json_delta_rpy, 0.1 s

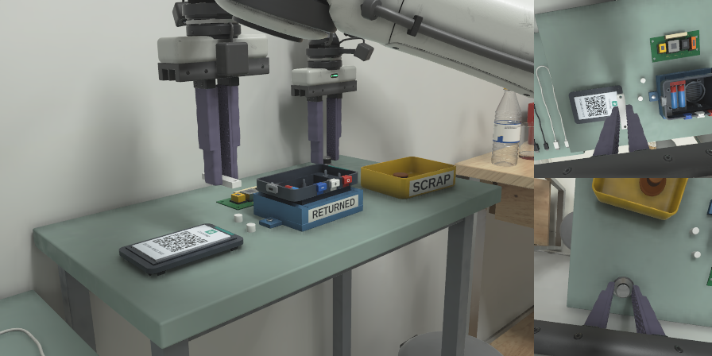R 581 -184 25, 0 0 -100, 27 96 0, 33. L 517 209 89, 0 0 -100, -28 -96 0, 13. Base. Camera 97 722 257, 55 -80 -26, -83 -56 -3

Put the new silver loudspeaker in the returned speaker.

{"right": {"grip": 0.00}, "left": {"grip": 0.00}}
